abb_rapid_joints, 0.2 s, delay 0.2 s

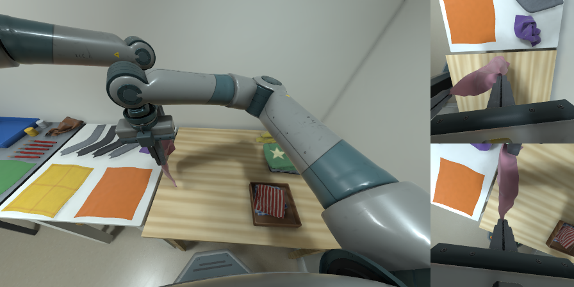R joints 89 -2 -75 106 90 -103 104, 438 139 273, 4 3 -100, 7 -100 -3, 2. L joints 117 30 -115 99 -68 76 148, 608 150 282, 0 0 -100, 100 -7 0, 2. Torso joints 734. Base. Camera 136 -7 659, 68 -8 -73, -11 -99 0
T_ROB_R: MoveAbsJ [88.7,-2.3,-75.4,106.3,90.0,-103.2,104.2], vmax, fine, tool0;
T_ROB_R: g_MoveTo 1.8;
T_ROB_L: MoveAbsJ [116.8,29.7,-115.1,99.5,-68.4,76.1,148.1], vmax, fine, tool0;
T_ROB_L: g_MoveTo 1.7;
Set_torso [734.4];
Set_base [0.0,0.0,0.0];

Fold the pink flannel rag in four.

T_ROB_R: MoveAbsJ [91.1,-3.2,-77.2,103.8,94.0,-101.9,105.2], vmax, fine, tool0;
T_ROB_R: g_MoveTo 2.9;
T_ROB_L: MoveAbsJ [116.8,29.8,-115.6,100.7,-68.7,75.3,150.1], vmax, fine, tool0;
T_ROB_L: g_MoveTo 2.8;
Set_base [-0.2,0.1,0.0];
